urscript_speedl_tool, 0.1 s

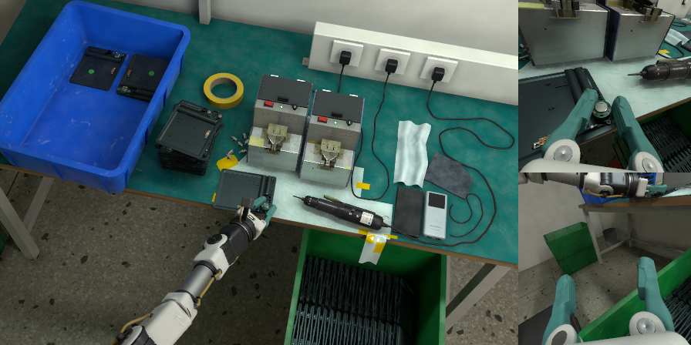R 203 1344 326, -74 7 67, 67 -4 74, 72. L 81 1302 724, 57 27 78, 78 15 -61, 17. Camera 1328, 4 84 53, 100 -5 0

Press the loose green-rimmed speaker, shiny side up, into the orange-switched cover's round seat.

speedl(in_tool([0.000, 0.000, 0.000, 0.00, 0.00, 0.00]), a=5) # right
rq_move(0) # right
speedl(in_tool([-0.007, -0.004, -0.003, 0.00, 0.00, 0.00]), a=5) # left
rq_move(211) # left
